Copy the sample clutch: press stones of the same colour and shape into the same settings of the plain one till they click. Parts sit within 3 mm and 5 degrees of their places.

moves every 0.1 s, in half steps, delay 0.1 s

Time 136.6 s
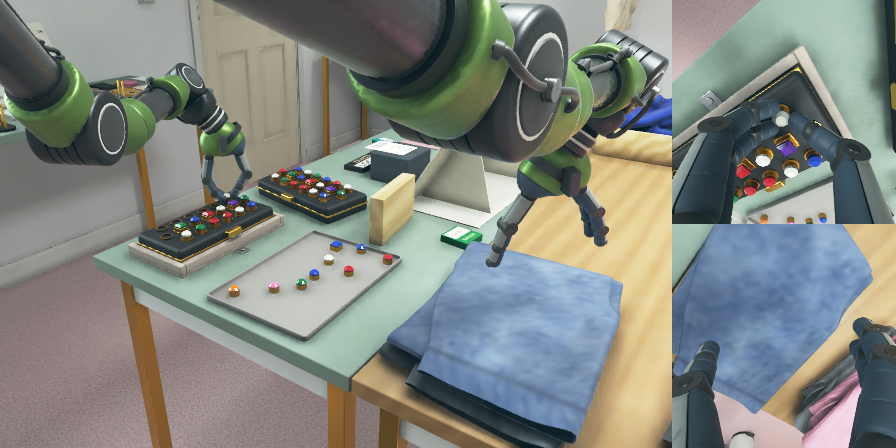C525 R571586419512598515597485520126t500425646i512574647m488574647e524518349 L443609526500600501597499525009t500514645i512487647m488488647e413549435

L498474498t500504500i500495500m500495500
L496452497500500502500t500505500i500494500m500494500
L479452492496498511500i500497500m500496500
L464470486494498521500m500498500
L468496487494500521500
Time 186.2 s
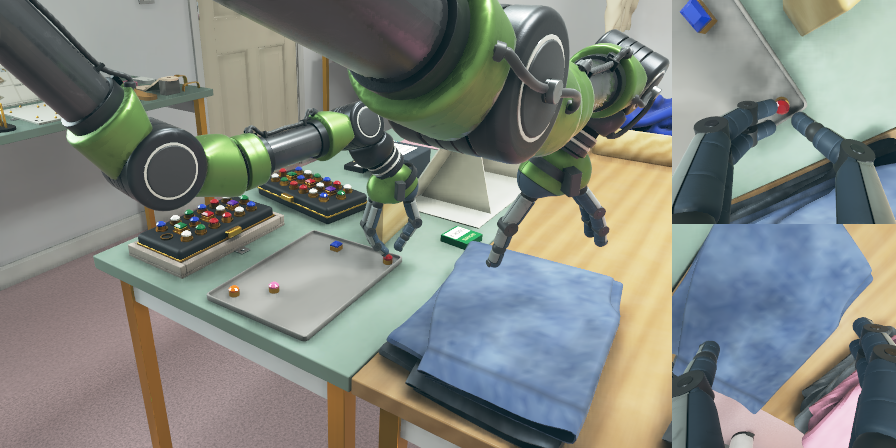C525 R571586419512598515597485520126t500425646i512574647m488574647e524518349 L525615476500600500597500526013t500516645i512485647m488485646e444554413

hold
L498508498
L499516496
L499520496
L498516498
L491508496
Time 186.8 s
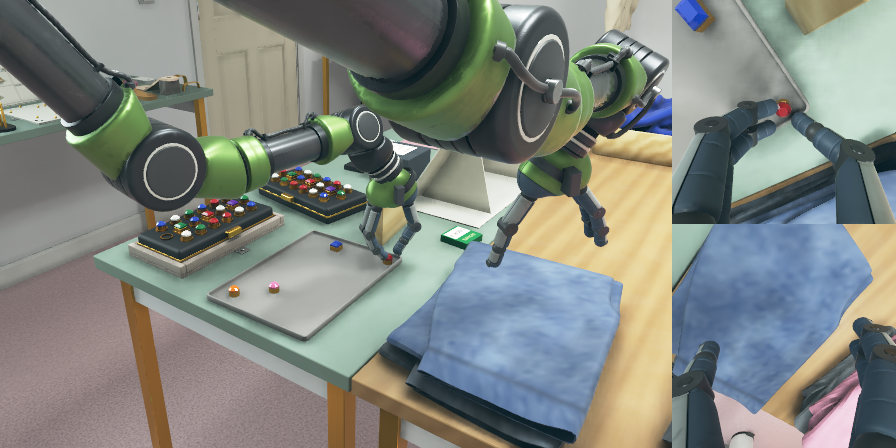C525 R571586419512598515597485520126t500425646i512574647m488574647e524518349 L525617476500600500597500526013t500516645i512485647m488485646e444554412

L482502496
L478500495
L480498496
L484498497
L490496498t500503500i500496500m500496500
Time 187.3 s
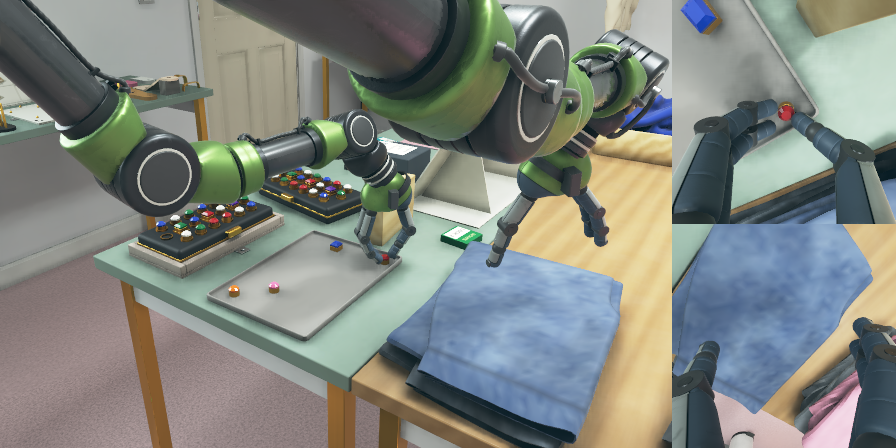C525 R571586419512598515597485520126t500425646i512574647m488574647e524518349 L522618476500600500597500526014t500516645i512485647m488485646e442555411

L498486500t500504500
L504476499i500497500
L506474501500490498500
L505480503500482498500
hold
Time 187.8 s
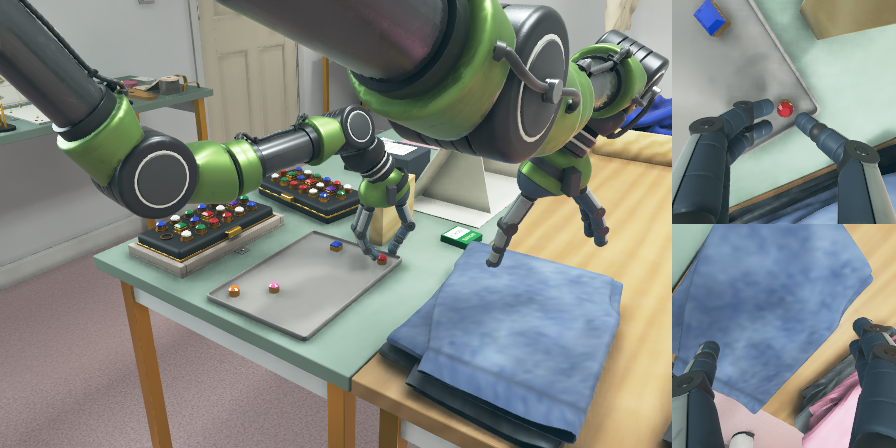C525 R571586419512598515597485521126t500425646i512574647m488574647e524518349 L521616476500600500596500527021t500520645i512482647m488482646e441556411

L500494502500490500500
L500496500
hold
hold
hold
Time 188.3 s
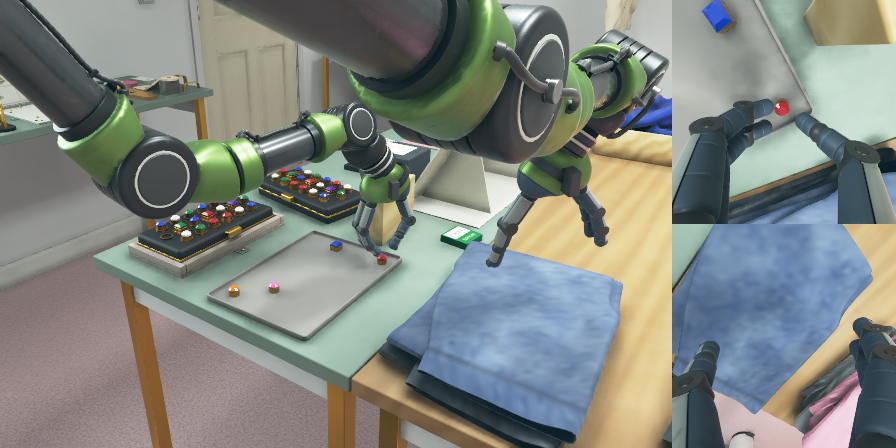C525 R571586419512598515597485521126t500425646i512574647m488574647e524518349 L522614477501600500594499534021t500520645i512482647m488481646e442556411

L498514498
L498530498t500496500i500504500m500504500
L498534498t500495500i500505500m500505500
L498526498t500495500i500505500
Lt500495500i500505500m500505500
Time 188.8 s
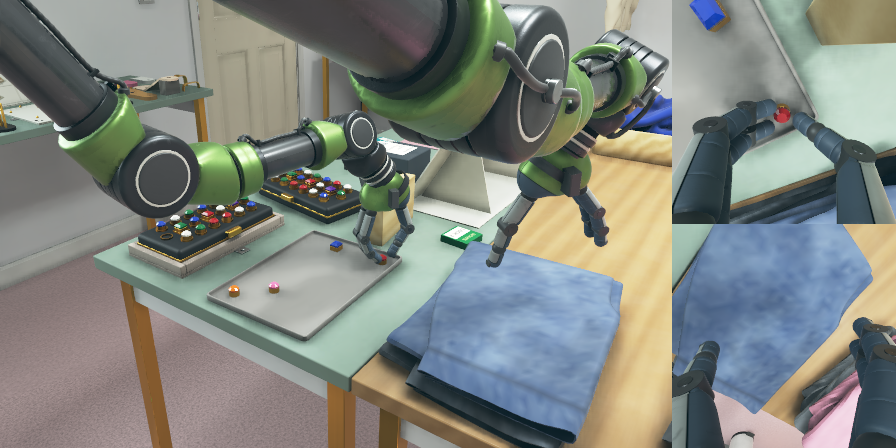C525 R571586419512598515597485520126t500425646i512574647m488574647e524518349 L522619477501600500594499534013t500516646i512486647m488485646e442555411

Lt500495500i500505500m500505500
Lt500499500i500501500m500505500
L498496498t500497499i500503499m500502499
L498480498t500492496i500506497m500505497
L496460497t500487494i500510496m500508496
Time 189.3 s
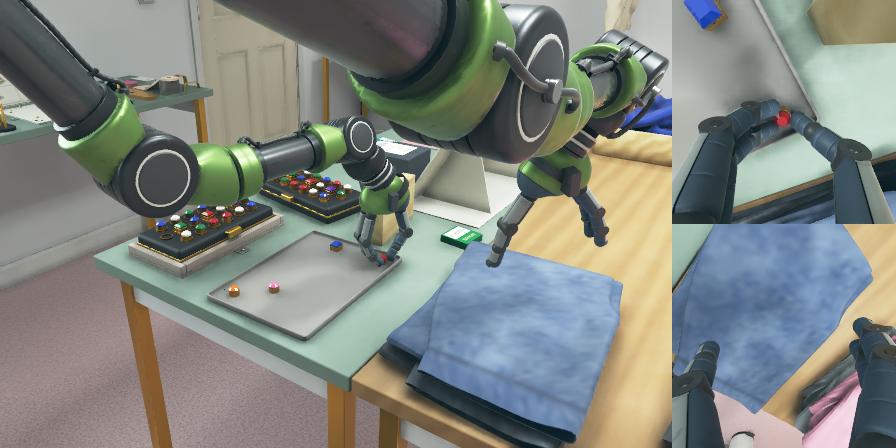C525 R571586419512598515597485520126t500425646i512574647m488574647e524518349 L522620477501600500594499534009t500514646i512488647m488488647e442555411

L478434499t500487494i500510496m500509496
L453422500500502500500i500510496
L416426503500504500500
L387442505500506500500t500489496
L368462507500508500500
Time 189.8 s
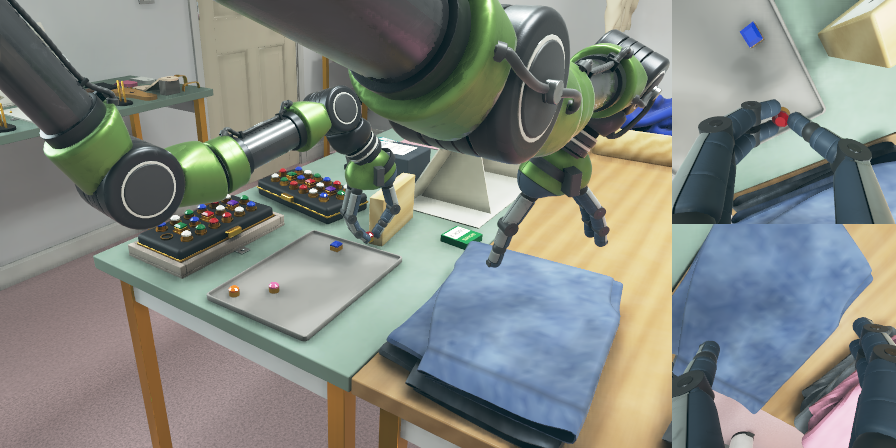C525 R571586419512598515597485521126t500425646i512574647m488574647e524518349 L513607477501600500594499533006t500512644i512488647m488488646e437558409

L360476507500508502500
L356488507500508502500
L356494507500506502500
L356498507500506502500
L356498507500506502500
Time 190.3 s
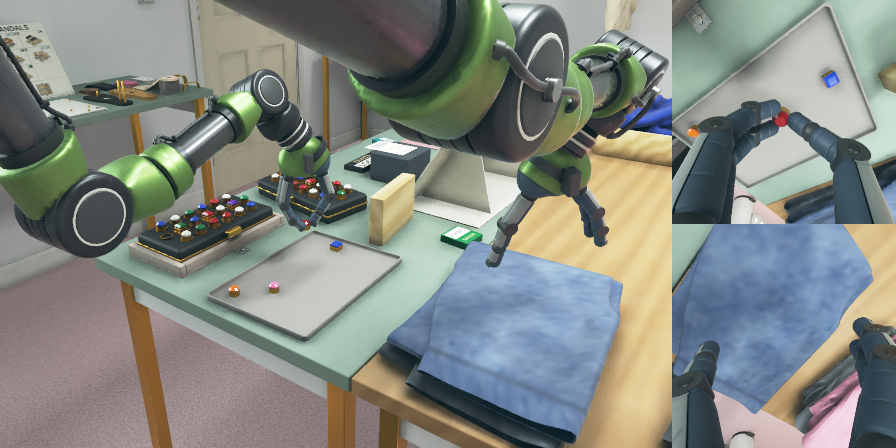C525 R571586419512598515597485521126t500425646i512574647m488574647e524518349 L481603479501600500596499528006t500512645i512488647m488488646e420566401

L356500507500508500500
L356500507500508500500
L355500509500508500500
L355498509500506502500
L356498507500506502500
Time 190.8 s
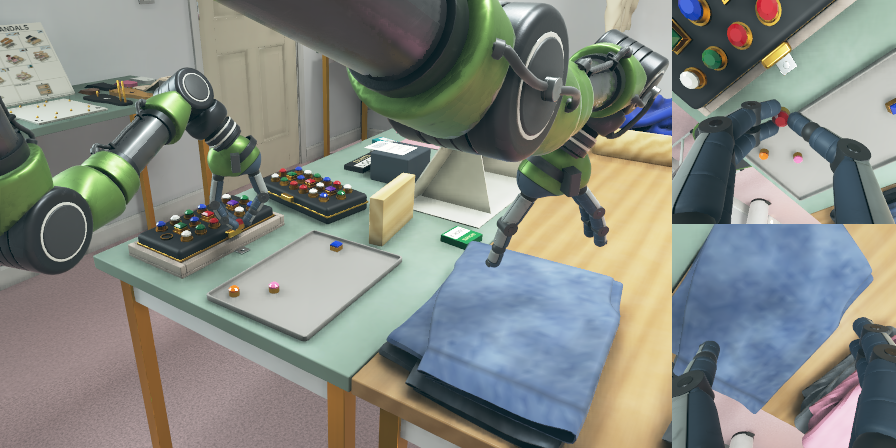C525 R571586419512598515597485521126t500425646i512574647m488574647e524518349 L454603481501600500597499523006t500512645i512488647m488488646e412568397

L358498507502506502500
L372502506500506502500
L391504506500506502500
L422512502500506502500
L451516500
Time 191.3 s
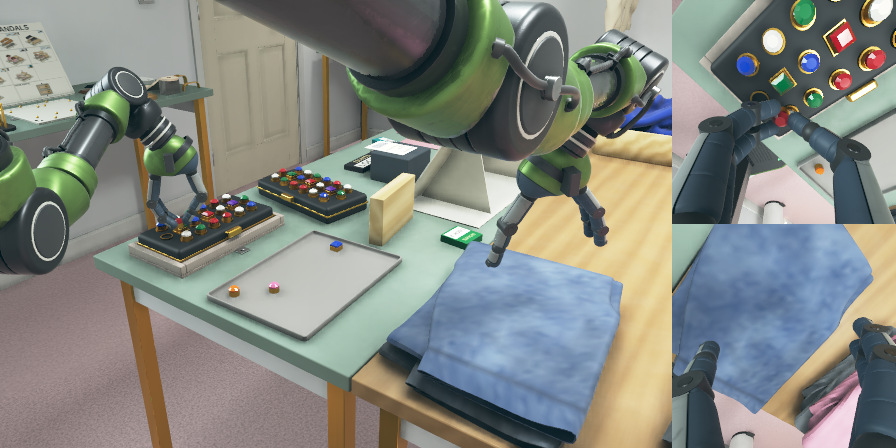C525 R571586419512598515597485520126t500425646i512574647m488574647e524517349 L427604483501600500598499519006t500512645i512488647m488488646e406568395

L476514499
L490506498
hold
hold
L499506496
L499516494
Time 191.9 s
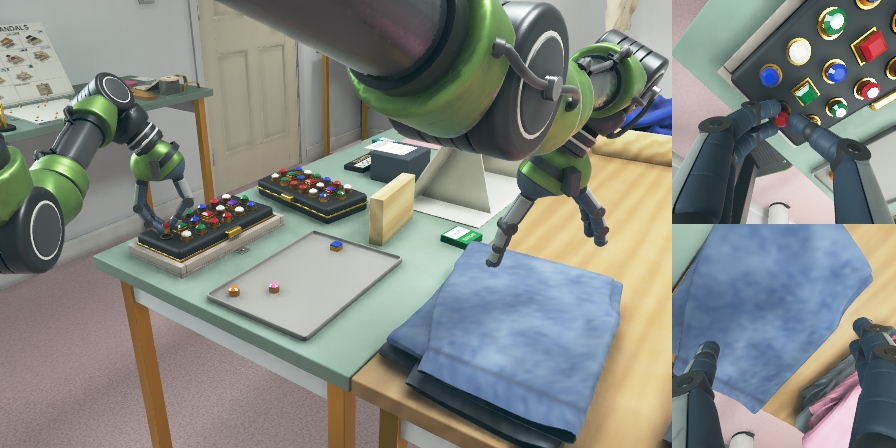C525 R571586419512598515597485520126t500425646i512574647m488574647e524517349 L423606483500600500598500517006t500512645i512488647m488488646e405568395

L499518494
L499516496t500492497i500508497m500507497
Lt500497499i500503499m500503499
Lt500501500i500499500m500499500
L500500498t500502500i500497500m500498500
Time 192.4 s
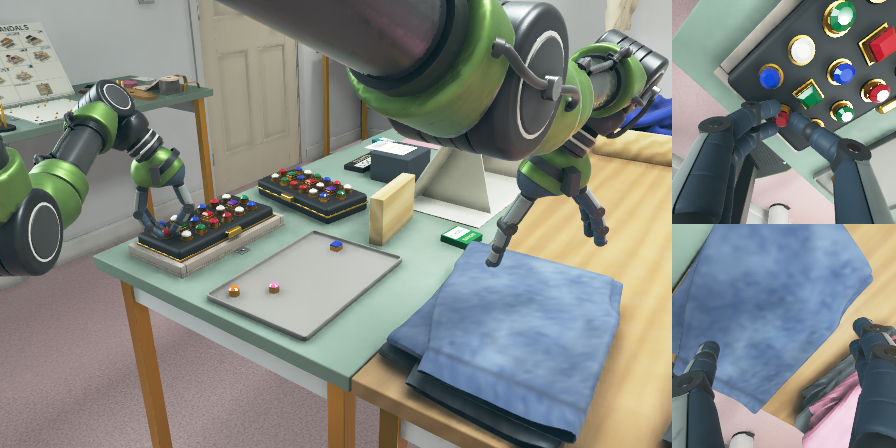C525 R571586419512598515597485520126t500425646i512574647m488574647e524517349 L422609483500600500598500517007t500513645i512488646m488488646e405569394

Lt500503499i500496500m500496500
Lt500503499i500495500m500495500
Lt500503500i500495501m500495501
Li500495501m500497500
hold
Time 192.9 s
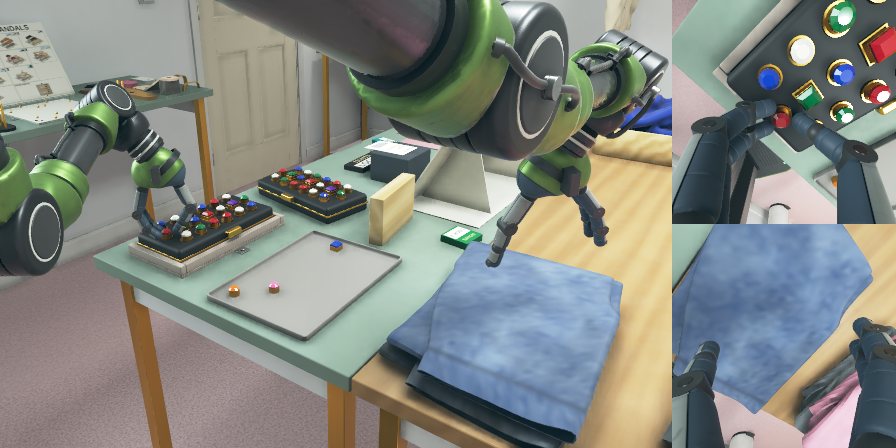C525 R571586419512598515597485521126t500425646i512574647m488574647e524517349 L423609483500600500598500517017t500517645i512483647m488482646e405569394

Lt500502501i500499500
L499494496
L498472498
L495452497500500502500
L480454496498500512500
L465474491495500522500
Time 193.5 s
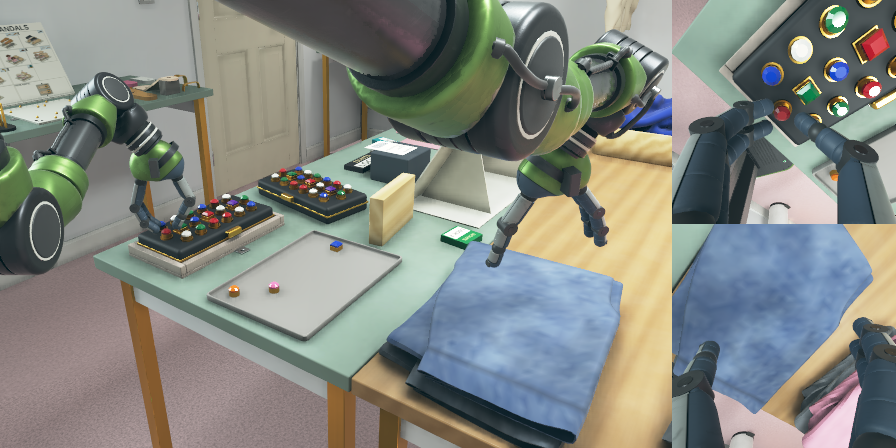C525 R571586419512598515597485520126t500425646i512574647m488574647e524517349 L422605483500600500599500517020t500519646i512482647m488482646e405568395

L467500491496500520500
L481516494
L493530494
L500534492502500502500
L500530492
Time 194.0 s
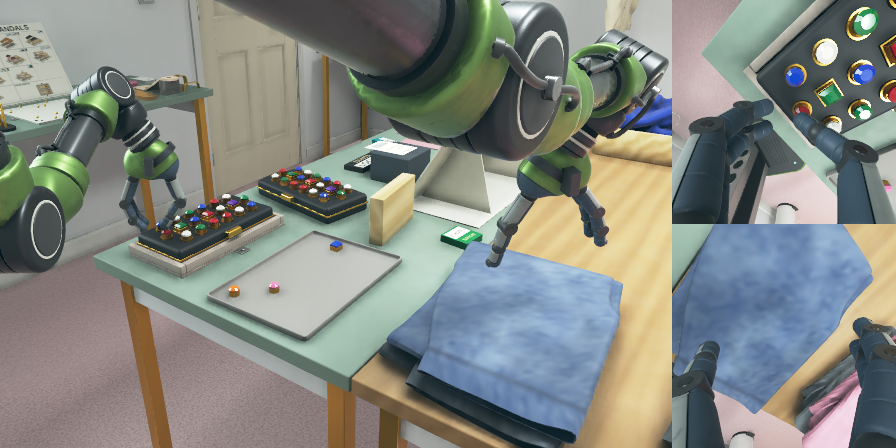C525 R571585419512598515597485520126t500425646i512574647m488574647e524517349 L418606482490600499598510517018t500517644i512482647m488482646e405568395

Lt500504502
hold
Lt500506503
Lt500508504
Lt500509504
L495510493
L495488497t500510504
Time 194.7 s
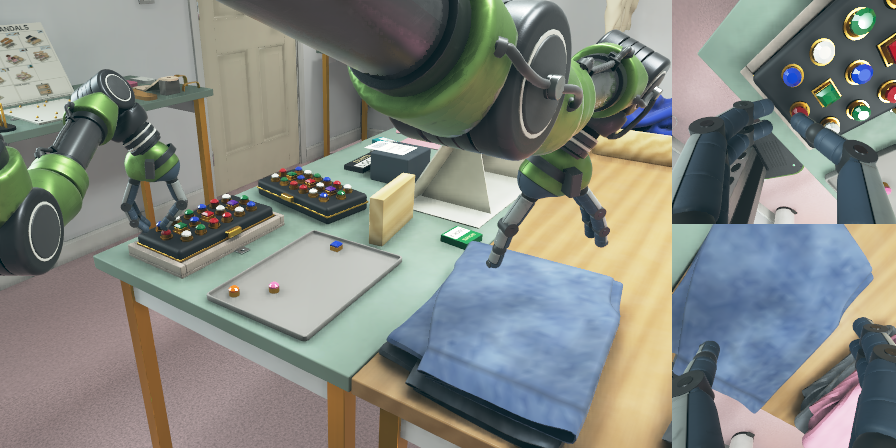C525 R571586418512598515597485520126t500425646i512574647m488574647e525517349 L418606482491600500598509517017t500516644i512482647m488482646e405568395

L496462501t500521504i500491500m500491501
L499436506t500531501i500483500m500483500
L502412519t500527498i500477500m500477500
L506400532t500512498m500482500
L507404546t500501499
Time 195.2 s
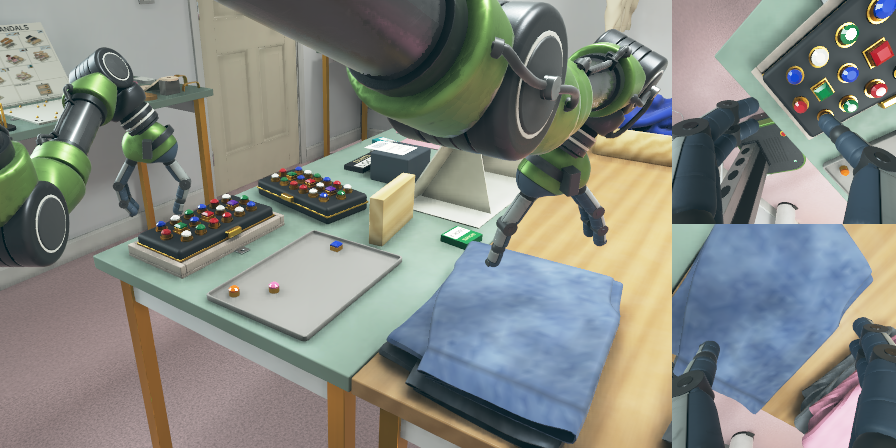C525 R571586419512598515597485521126t500425646i512574647m488574647e524517349 L417596484490599499598510517065t500547646i512464647m488464647e405568398

L505414554
L505438546t500497500
L502462529
hold
hold
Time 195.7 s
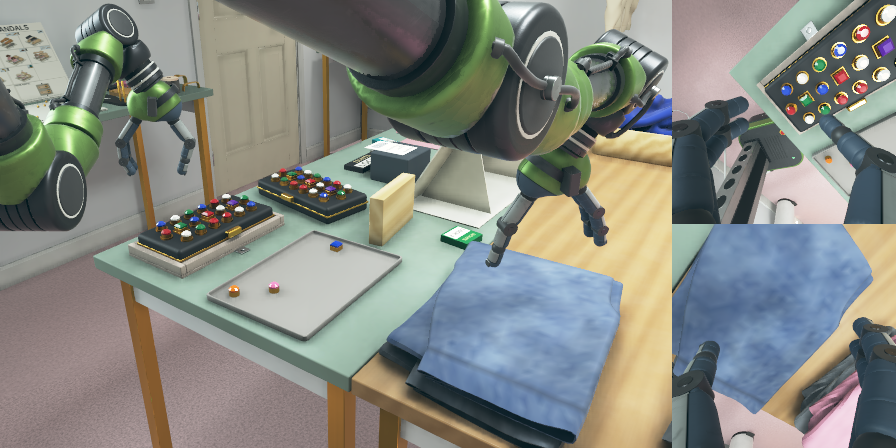C525 R571586419512598515597485521126t500425646i512574647m488574647e524517349 L419582493489599499598511517069t500544645i512458647m488457647e405563413

hold
hold
hold
hold
hold
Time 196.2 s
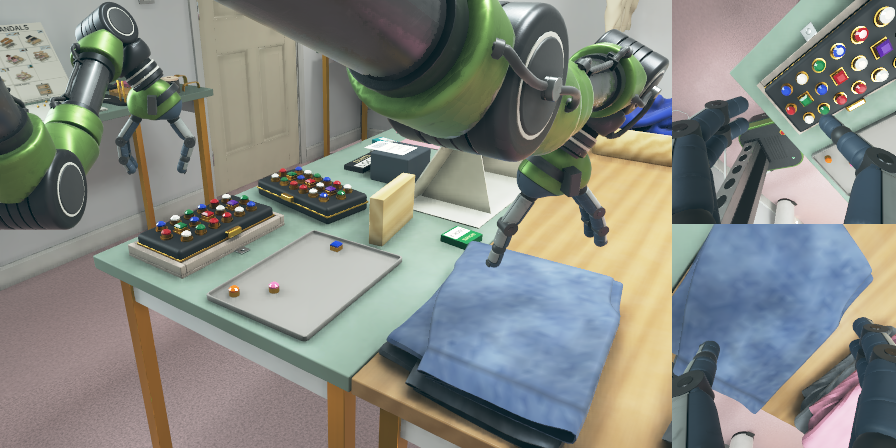C525 R571586419512598515597485520126t500425646i512574647m488574647e524518349 L419582493489599499598511517069t500544645i512458647m488457647e405563413

hold
hold
hold
hold
hold
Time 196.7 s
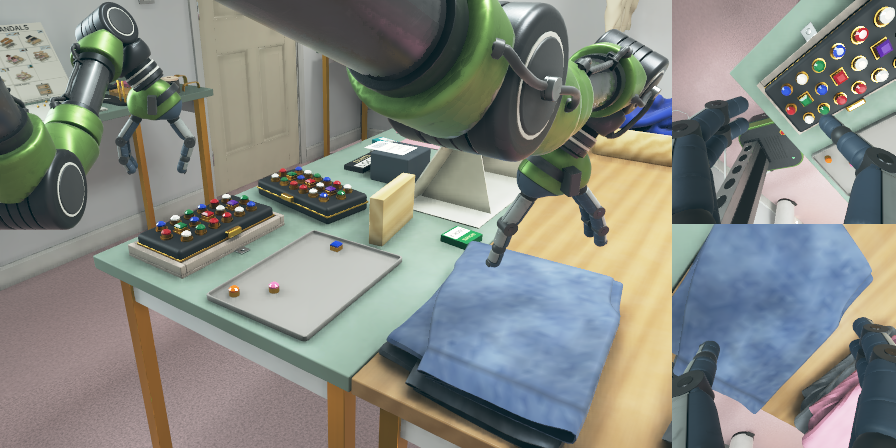C525 R571586419512598515597485520126t500425646i512574647m488574647e524518349 L419582493489599499598511517069t500544645i512458647m488457647e405563413

done
